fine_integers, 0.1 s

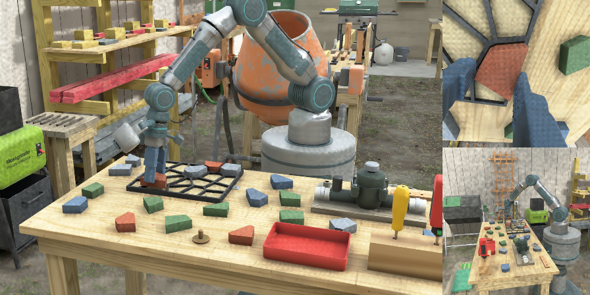R 402 -499 51, 12 -14 -98, 96 -22 15, 55. Base. Camera 1760 -147 625, -94 -9 -33, -10 100 -1
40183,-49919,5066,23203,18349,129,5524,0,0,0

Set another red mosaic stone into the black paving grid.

40117,-49858,4707,23215,18356,123,4561,0,-16,-1
